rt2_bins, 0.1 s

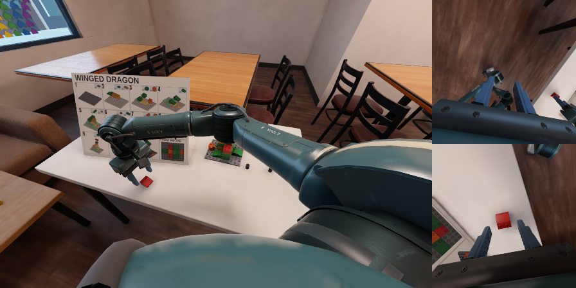R 503 33 50, 0 0 -100, -56 83 0, 53. L 307 338 246, 0 0 -100, 82 -58 0, 40. Base. Head -30 44. Camera 101 -41 502, 63 -36 -69, -50 -87 0

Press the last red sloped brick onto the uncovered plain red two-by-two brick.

0 128 128 119 128 128 128 132 128 128 128 128 128 128 163 128 128 128 128 128
